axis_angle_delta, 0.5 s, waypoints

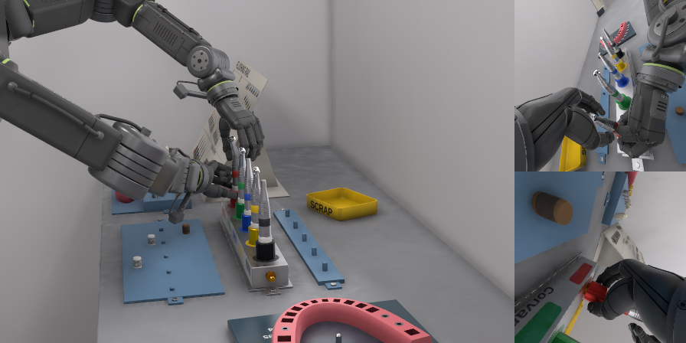R 541 165 57, 90 11 -42, -12 99 0, 23, tips 13 22 104, 20 58 105, 5 57 105, -8 34 52, -17 33 47. L 540 167 134, 0 1 -100, -51 86 1, 29, tips 14 -19 104, 18 -61 105, 3 -60 105, -11 -61 102, -23 -60 92. Base. Camera 329 -1433 514, 15 96 -25, 99 -16 -3

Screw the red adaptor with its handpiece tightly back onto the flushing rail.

right position: -0.1 -0.1 0.0; rotation: 0.00 -0.03 -1.00 8.3; gripper: 0.9; thumb: 0.2 2.0 -0.6; index: -0.1 -1.1 -0.3; middle: 0.0 -1.1 -0.4; ring: 0.0 0.0 -0.3; little: 0.0 0.0 -0.2
left position: -0.1 -0.2 0.1; rotation: -0.01 0.00 1.00 35.0; gripper: 3.0; thumb: -0.1 0.0 0.0; index: 0.0 0.0 0.0; middle: 0.0 0.0 0.0; ring: 0.0 0.0 0.0; little: 0.0 -0.1 0.0
base: 0.0 0.0 0.0
